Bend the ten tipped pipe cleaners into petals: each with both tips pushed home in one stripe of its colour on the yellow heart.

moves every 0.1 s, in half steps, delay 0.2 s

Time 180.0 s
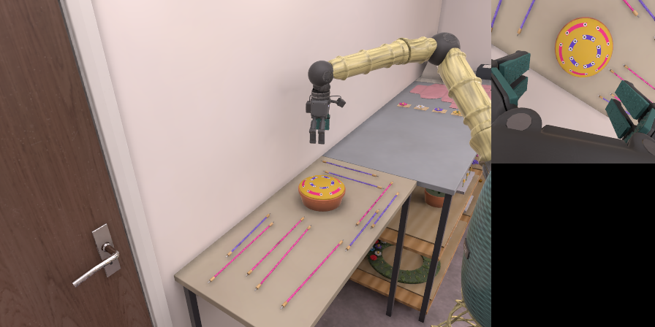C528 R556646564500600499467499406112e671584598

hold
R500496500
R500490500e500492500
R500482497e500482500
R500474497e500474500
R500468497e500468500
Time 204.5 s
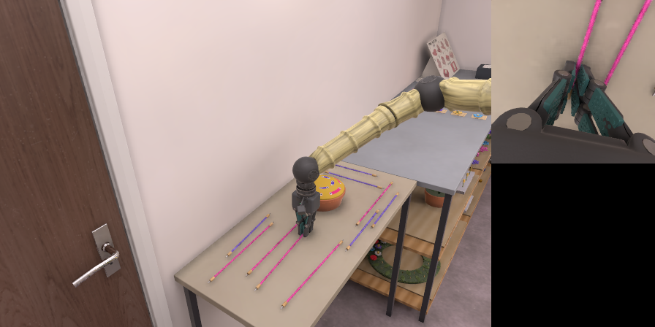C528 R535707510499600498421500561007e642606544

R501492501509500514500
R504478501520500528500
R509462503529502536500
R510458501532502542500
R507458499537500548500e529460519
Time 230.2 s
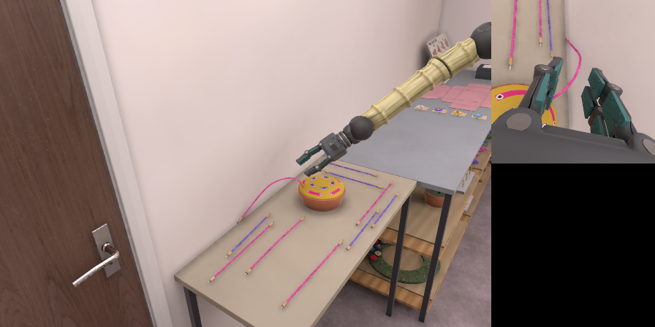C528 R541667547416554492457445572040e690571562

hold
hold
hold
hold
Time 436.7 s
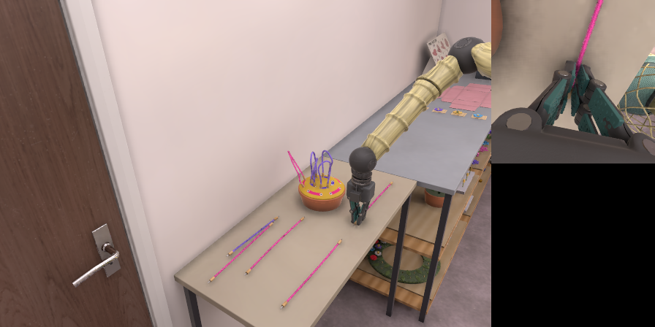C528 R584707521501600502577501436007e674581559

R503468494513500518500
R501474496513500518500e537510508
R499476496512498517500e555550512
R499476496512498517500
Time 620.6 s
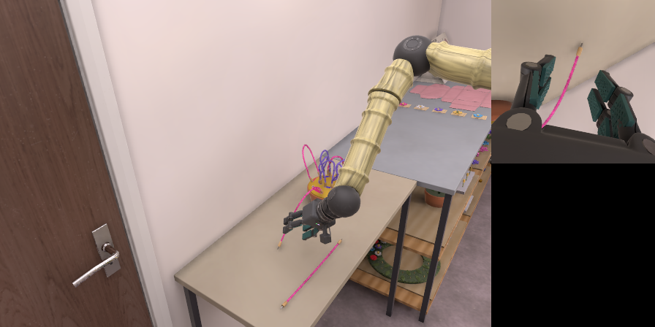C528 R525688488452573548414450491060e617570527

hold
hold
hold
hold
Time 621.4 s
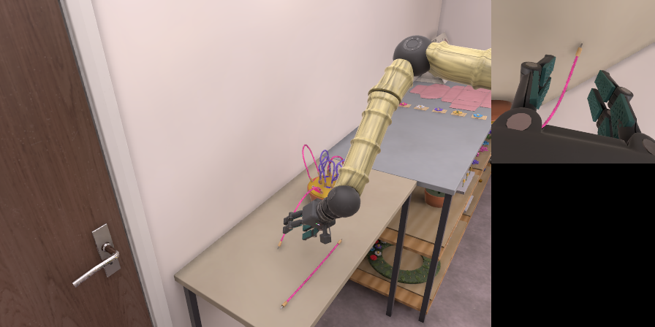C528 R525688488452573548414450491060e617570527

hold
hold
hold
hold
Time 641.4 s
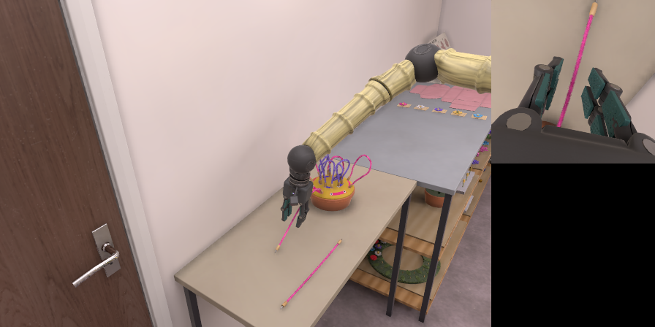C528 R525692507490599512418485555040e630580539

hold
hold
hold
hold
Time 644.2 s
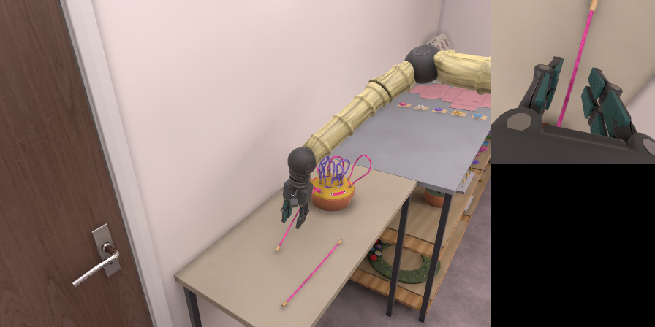C528 R525692507490599512418485555040e630580539

hold
hold
hold
hold
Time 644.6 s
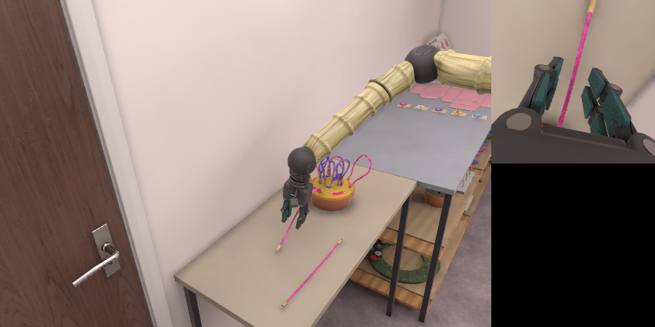C528 R525692507490599512418485555040e630580539

hold
hold
hold
hold
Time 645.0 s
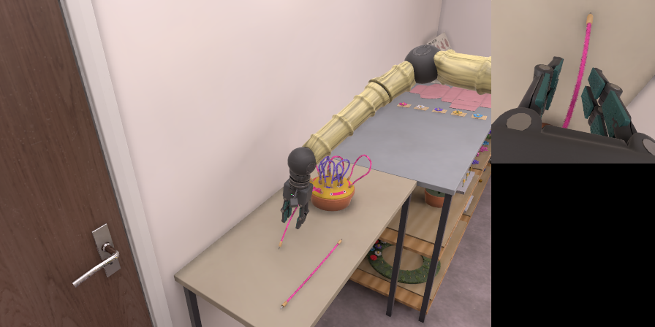C528 R525692507490599512418485555040e630580539

hold
hold
hold
hold
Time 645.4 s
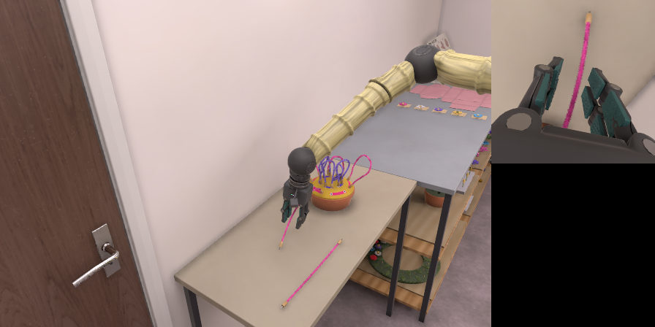C528 R525692507490599512418485555040e630580539

hold
hold
hold
hold
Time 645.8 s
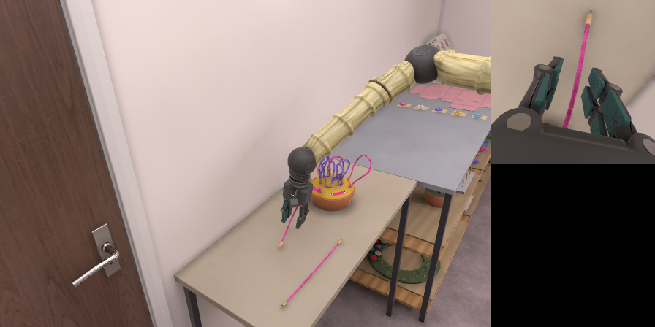C528 R525692507490599512418485555040e630580539

hold
hold
hold
R497512500499502501489
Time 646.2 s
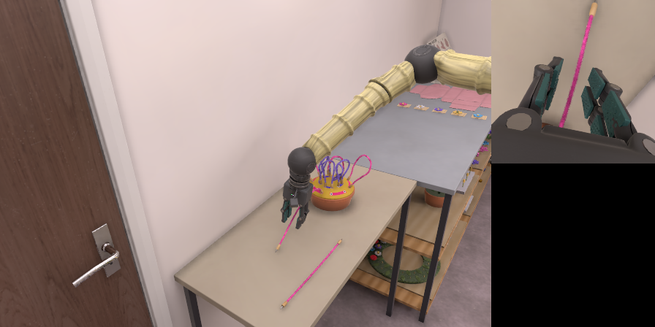C528 R525692507490599512418485555040e630580539

R496526499499504501484
R497530494497502500500
R498526490497498500491
R501522479499494501500
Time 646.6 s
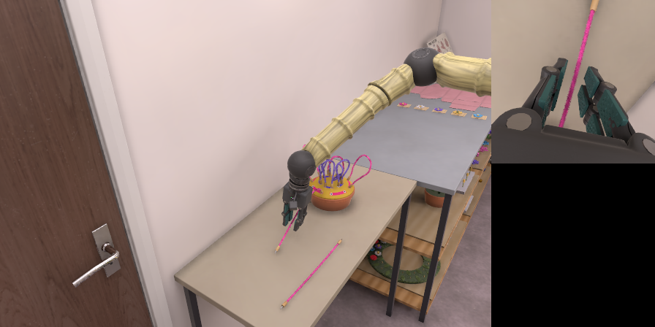C528 R524697507489599511419485557024e629583538

R502520466500490500500
R495520462499492501500e487522490
R488522463
R488518472500502503500
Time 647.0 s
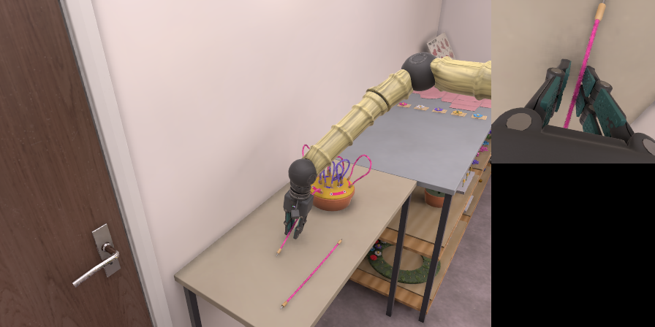C528 R524703499488599509416485552019e627587537

R491512480501504504500
R496504490
hold
hold
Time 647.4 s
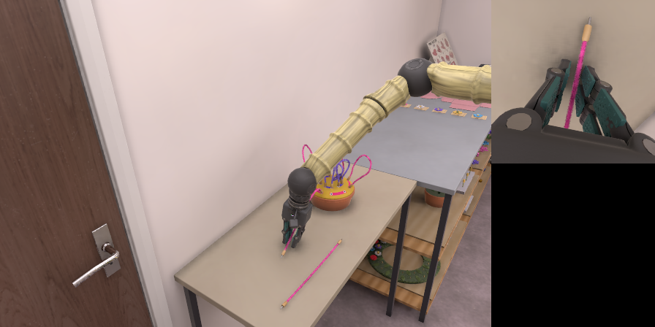C528 R522705496486599510417483554019e624589535

hold
R500500500
hold
hold
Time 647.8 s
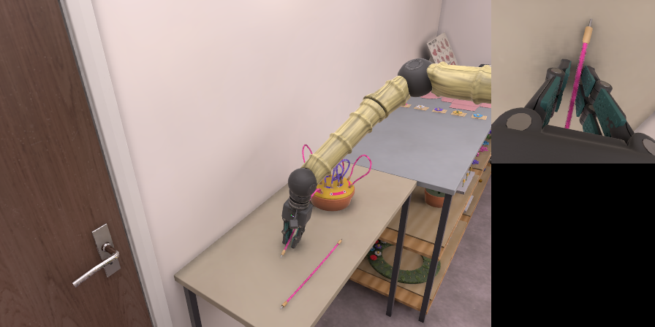C528 R522705496486599510417483554019e624589535

hold
hold
hold
hold
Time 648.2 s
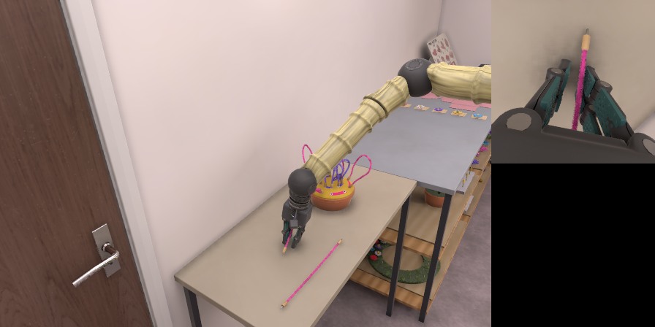C528 R522705496486599510417483554019e624589535

hold
hold
hold
hold
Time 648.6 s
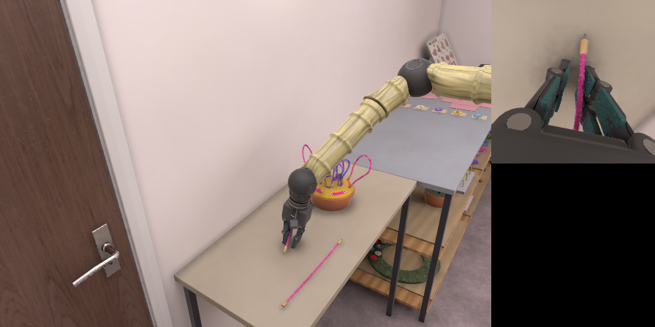C528 R522705496486599510417483554019e624589535

hold
hold
hold
hold
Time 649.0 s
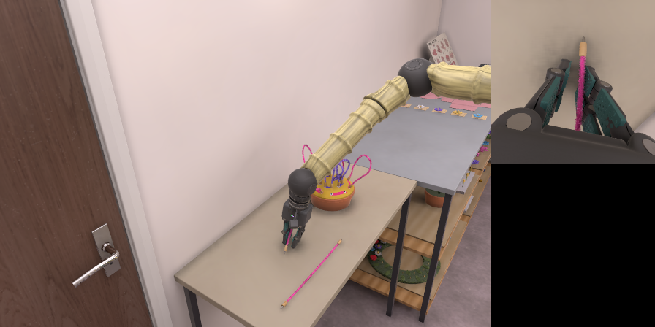C528 R522705496486599510417483554019e624589535

hold
hold
hold
hold
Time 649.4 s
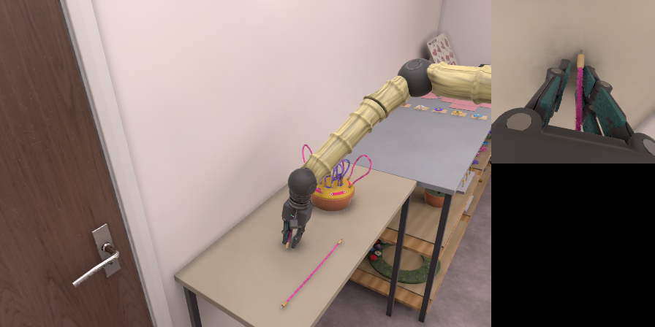C528 R522705496486599510417483554019e624589535

R496498493513498493500
R493494487527496484500
R487490479538494478500
R486490478545494477500
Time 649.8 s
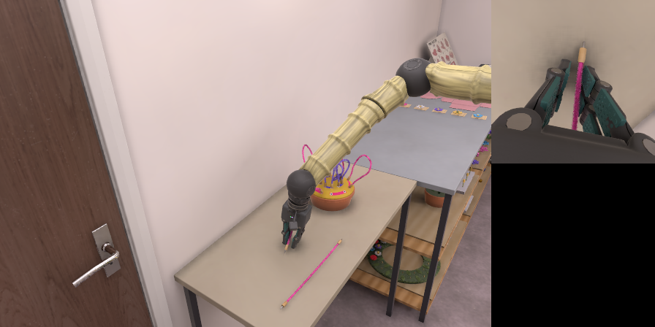C528 R521704495494597522415483550019e618587530

R488490483537494483500
R494494489522496488481
R499496496511500494500
hold
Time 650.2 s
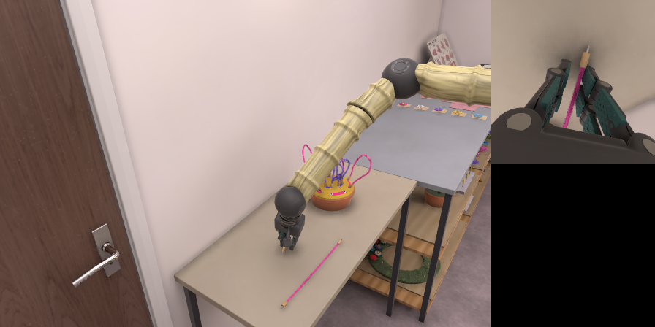C528 R519703491504590543411483543010e604583515

hold
hold
hold
hold
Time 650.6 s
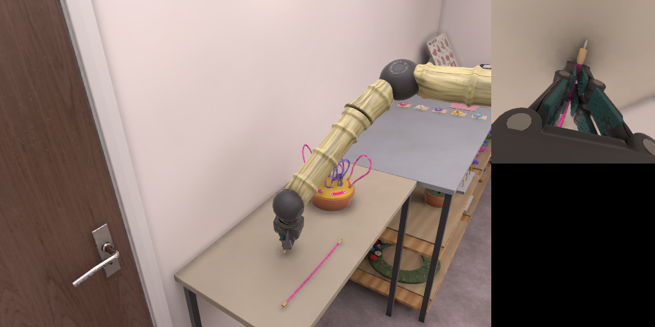C528 R519703491504590544411483543005e603583514

R499500499500500500510
hold
hold
hold
R500500497
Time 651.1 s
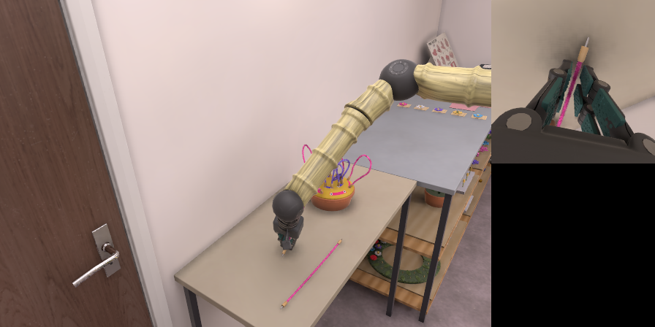C528 R519703491504590544411483543015e603583513

R496502490501504501500
R494504486500506503500
R496504487
R499504493500502500500
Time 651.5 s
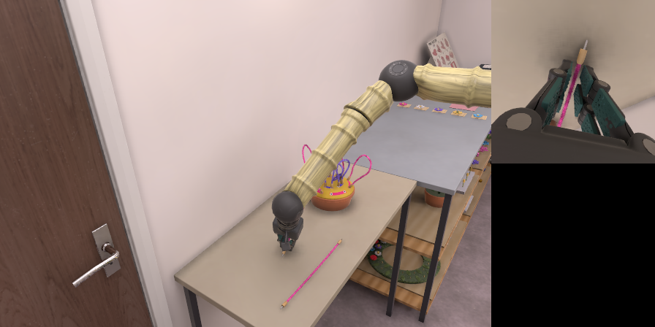C528 R518703489504590544413482545015e602584512

hold
hold
R500500500500500503485
hold
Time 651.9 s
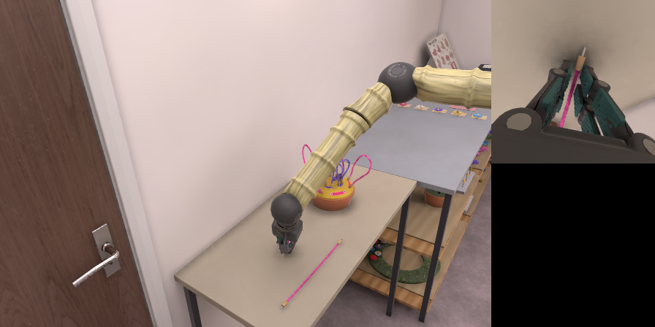C528 R518704489505590544413482546015e602584511

R500498500500500500500
hold
hold
hold
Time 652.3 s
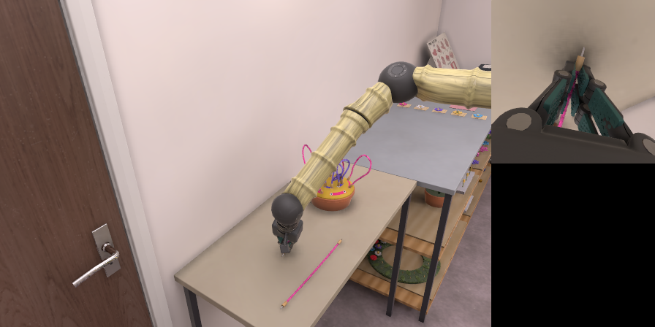C528 R518703489504590544413481546007e602584512

R501500499500500500510
R501500499500500500508
R500500500
hold
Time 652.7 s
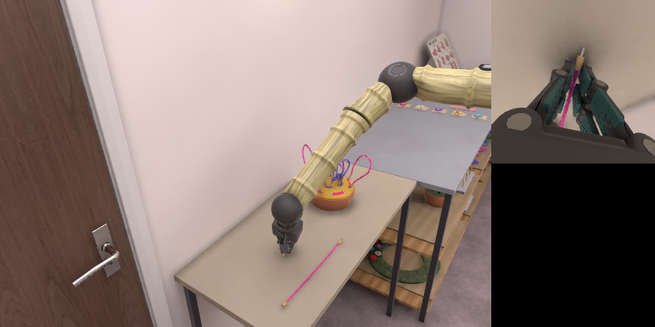C528 R518704488504590544413481546014e602584512

hold
R497500494500502500500
R496500490
R496500490501502501500
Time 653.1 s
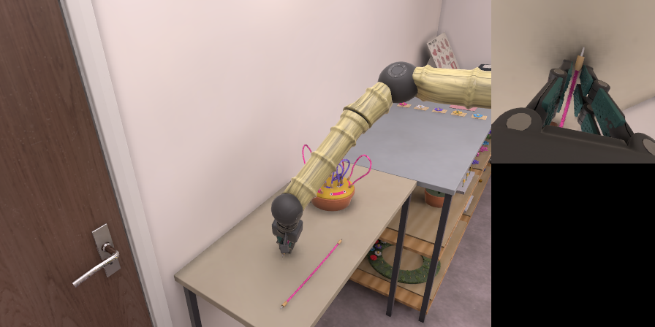C528 R517704488504590544414481547015e601584511

R497498494500502503500
hold
R499500499500502500500
R499500499500500500485
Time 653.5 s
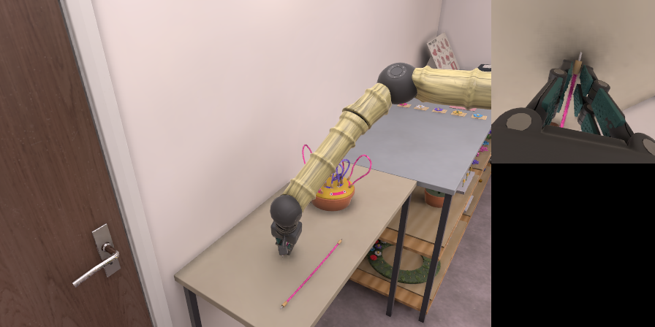C528 R517703487504590544414480547015e601584511

R499500499500500500500
hold
hold
hold
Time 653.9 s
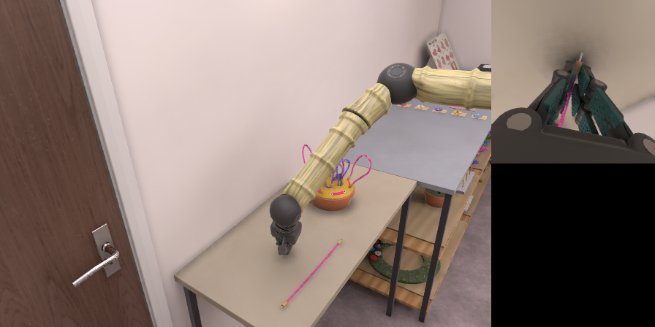C528 R516704487504590544414480548007e601585510

hold
hold
hold
R500474500501498499500
R500444500503498497500
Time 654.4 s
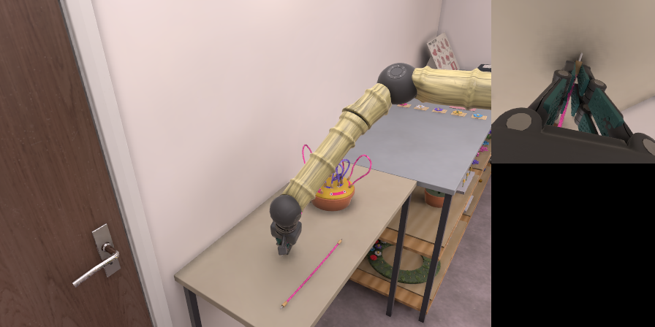C528 R517703487504590544414481548007e601585510

R501420504510496493500
R504410510517492486500
R507408524525488480500e491438477
R513412541532484473500e488444472
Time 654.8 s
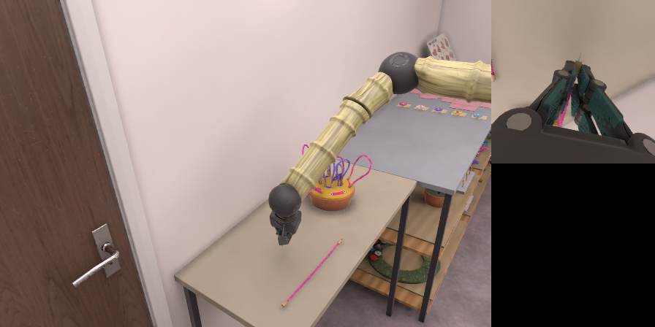C528 R517688488507586550412482543007e600573509

R523424562535482467500
R531436575538484464500
R532452579538486461500
R532466582539486460500
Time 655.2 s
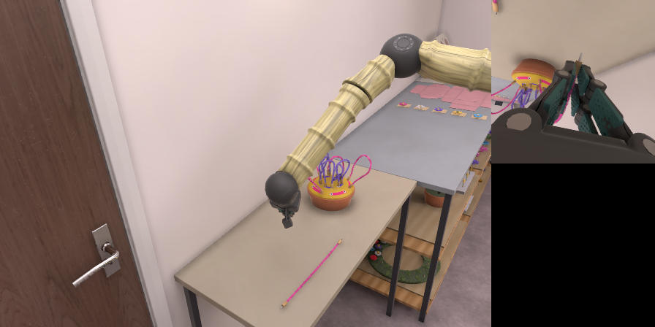C528 R523670502518565573404497526007e599562504

R532486587541488456500
R535502593540490453500
R538520593539494451500
R536536592539496451500
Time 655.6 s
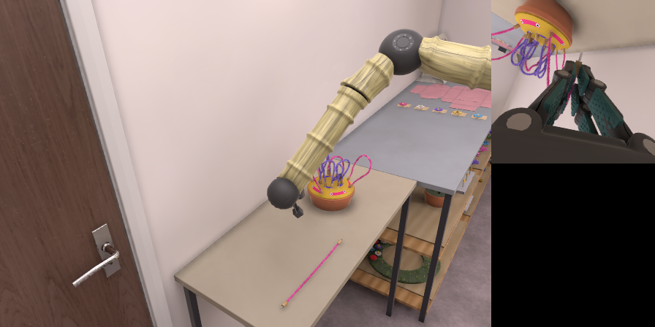C528 R529667519527538588404520521007e595562498

R534546589533498457500
R534548589525500466500
R532542582517500477500
R529536570510500484500
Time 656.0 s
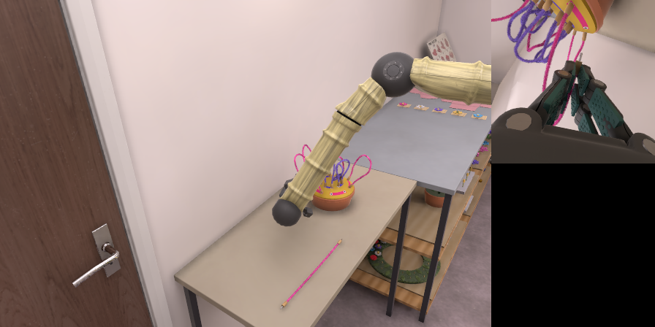C528 R537676539534506594414544528007e591577495

R519524549
R512516531501498499500
R506506514
hold
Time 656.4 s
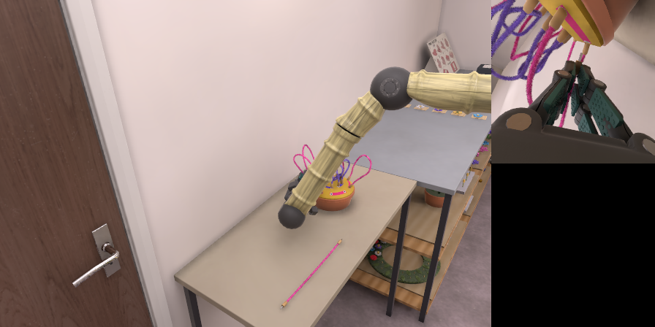C528 R542681551534500594418548530007e592584498

hold
R501506499
R504510499
R504508499
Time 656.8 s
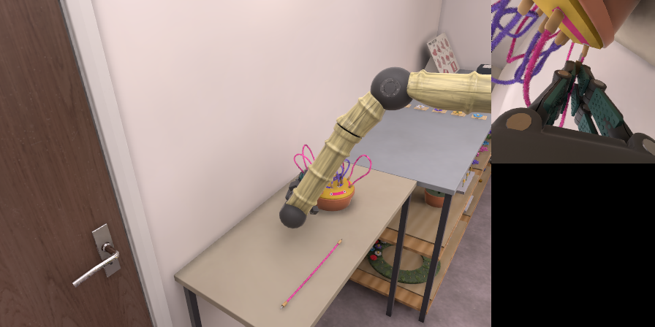C528 R542682551533500594417548529007e592584498

R503506500
hold
R503504500
R503506500
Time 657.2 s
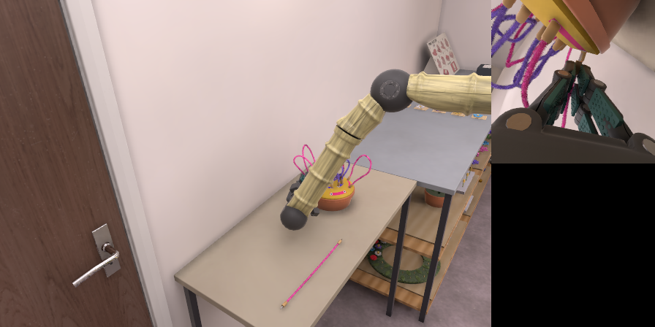C528 R543684551533499594418548529007e593585498

R506508500
R507510501497502500500
R507512501
hold
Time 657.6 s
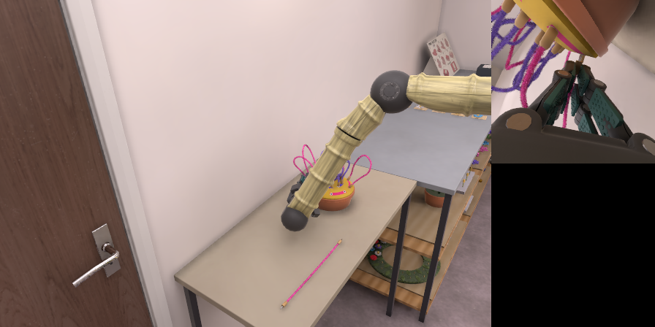C528 R543685551533500594417548530007e593586498

R506510500
R506508500
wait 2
R510514501496502501500
R513522501
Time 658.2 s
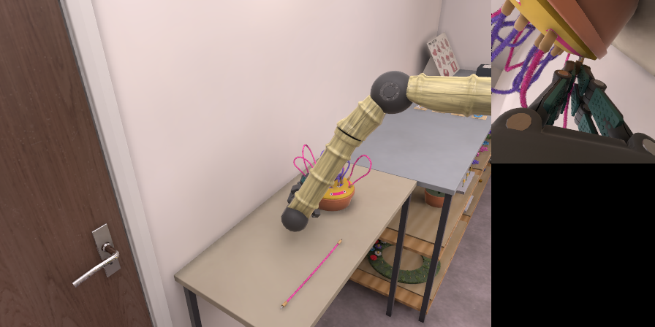C528 R544685551534500594417548530007e593586498

R517528503494504500500
R520532503
hold
R514524503
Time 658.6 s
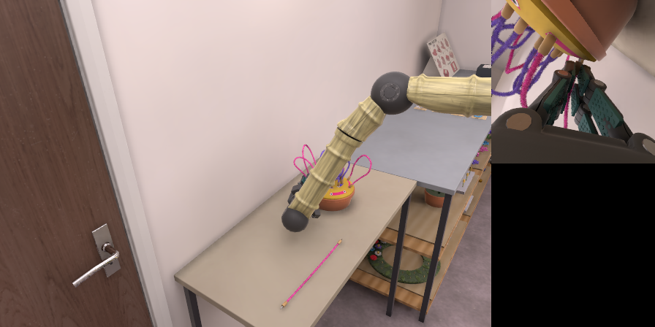C528 R545686551534500594417547530007e593588499

hold
hold
R507510501
R501502501494502500519
R501500501
